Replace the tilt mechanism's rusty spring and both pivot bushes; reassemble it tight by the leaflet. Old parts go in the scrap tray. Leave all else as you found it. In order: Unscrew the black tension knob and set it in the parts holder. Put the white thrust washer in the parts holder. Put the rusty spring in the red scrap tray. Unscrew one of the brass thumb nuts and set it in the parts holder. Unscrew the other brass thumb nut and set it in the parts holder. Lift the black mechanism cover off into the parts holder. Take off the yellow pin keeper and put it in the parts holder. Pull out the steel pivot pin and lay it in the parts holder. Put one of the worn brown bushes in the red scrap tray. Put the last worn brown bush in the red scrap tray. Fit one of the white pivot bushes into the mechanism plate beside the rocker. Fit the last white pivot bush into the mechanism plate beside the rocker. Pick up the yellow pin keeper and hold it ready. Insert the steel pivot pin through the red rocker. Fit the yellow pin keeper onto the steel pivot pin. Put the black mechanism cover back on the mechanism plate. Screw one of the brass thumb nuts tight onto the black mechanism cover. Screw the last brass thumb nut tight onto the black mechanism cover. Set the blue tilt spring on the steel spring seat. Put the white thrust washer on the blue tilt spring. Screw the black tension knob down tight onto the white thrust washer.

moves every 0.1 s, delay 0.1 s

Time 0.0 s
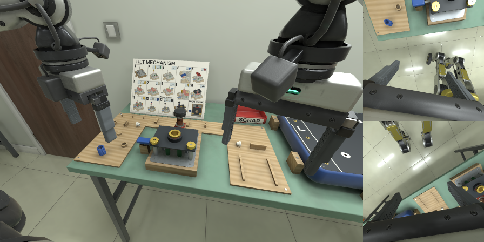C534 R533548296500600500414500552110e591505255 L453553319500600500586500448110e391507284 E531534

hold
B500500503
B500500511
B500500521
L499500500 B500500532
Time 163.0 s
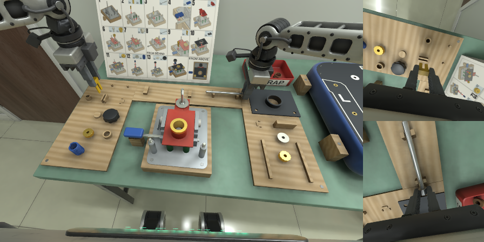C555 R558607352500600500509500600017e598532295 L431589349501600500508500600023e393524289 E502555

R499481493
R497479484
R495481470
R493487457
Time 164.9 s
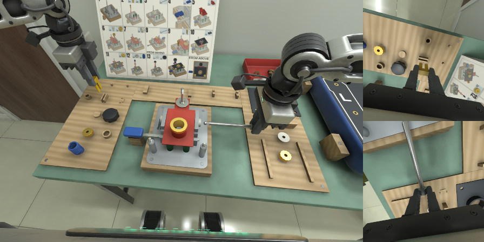C555 R551596310500600500509500600017e614524280 L431588349501600500508500600023e393524289 E502555

R493500501
R489500501
R485500501
R484500501
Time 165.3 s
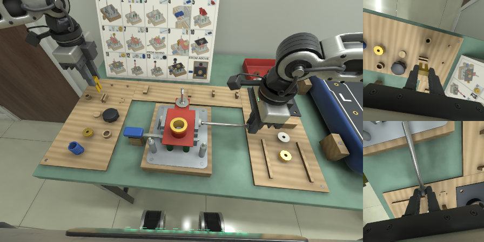C555 R548596311500600500509500600017e611524283 L431588349501600500508500600023e393524289 E502555

R483500502
R479500502
R475499502
R472499502
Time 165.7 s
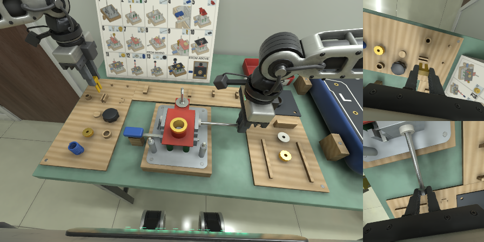C555 R539596311500600500509500600017e605525290 L431588349501600500508500600023e393524289 E502555

R472500502
R475500503e479498515
R479499502e482498512
R483499502e483499510
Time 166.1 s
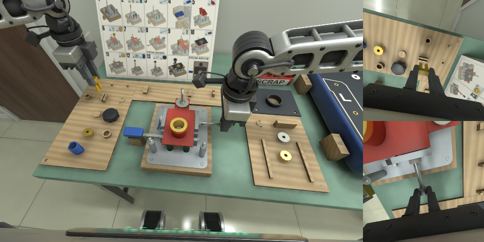C555 R528597312500600500509500600017e595525296 L431588349501600500508500600023e393524289 E502555

R485500501
R486500501
R486500501
R486500501
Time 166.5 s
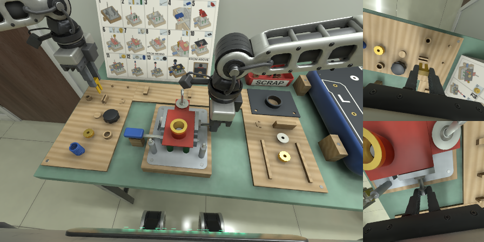C555 R522597313500600500509500600017e590526300 L431589349501600500508500600023e393525289 E502555

R487500501
R490500501
R492500501
hold
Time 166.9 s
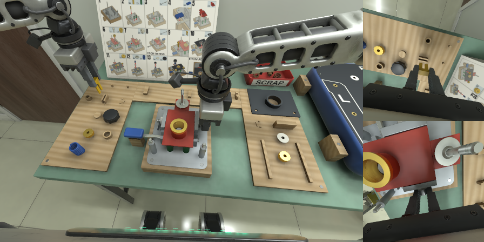C555 R517598313501600500509500600017e586526302 L431589349501600500508500600023e393524289 E502555

hold
hold
R498499500
R499500500500499501513
hold
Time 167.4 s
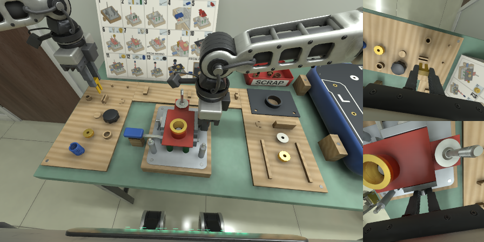C555 R517598313501600500509500600017e586526302 L431589349501600500508500600023e393524289 E502555

hold
hold
R501499500
R500494500
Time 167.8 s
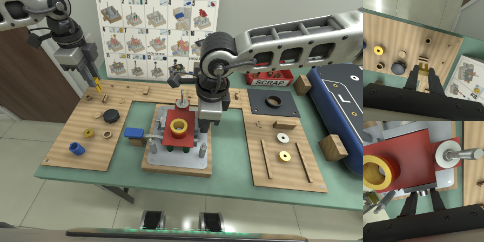C555 R517598313500600500508500600030e586526301 L431589349501600500508500600023e393524289 E502555

R500487500 L501499499
R500476500 L507498496
R502467501 L515496491
R508467504 L528492483
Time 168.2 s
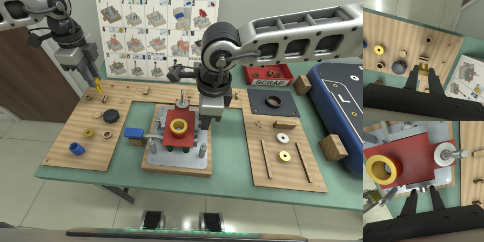C555 R517590313500600500508500600030e587522301 L433589348501600500508500600023e393524289 E502555

R517474508500501500540 L539488476
R530489515500501500540 L548486470
R543503521500500500540 L553486467
R552514526e532507479 L555485467500501500500e519488514
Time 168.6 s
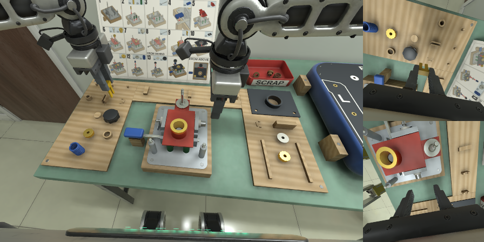C555 R526582318500600500509500600072e597520295 L451584337501600500508500600023e397521292 E502555

R556519528 L554485467e524486516
R558520529 L552487467
R558521529 L550489469
R558521529 L540497475
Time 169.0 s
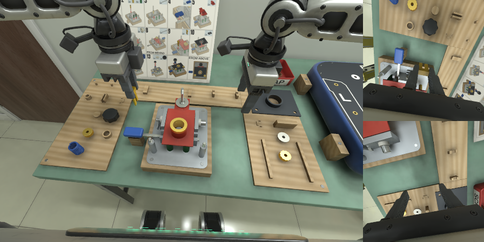C555 R550588330500600500508500600072e609523286 L474577323501600500509500600023e408515299 E502555

R557520528 L529505482
R553519526 L516510490
R546517523 L507510496
R533513516 L501506499
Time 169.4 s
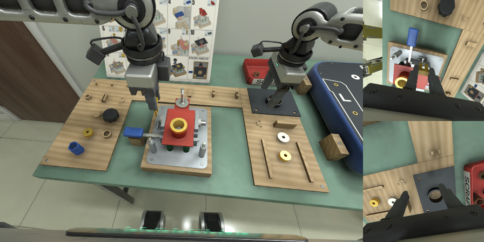C555 R574597342500600500509500600072e612528282 L485579316501600500509500600023e414516302 E502555

R519508510 L500502500
R508504505
R502501502
hold
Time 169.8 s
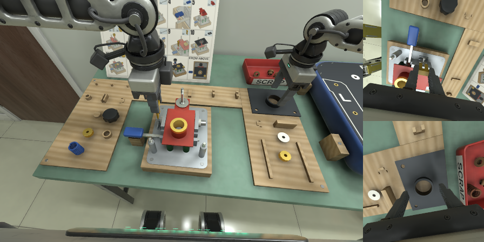C555 R582600346500600500508500600072e612529282 L485580316501600500509500600023e414517302 E502555

hold
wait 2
L499500501
hold
hold
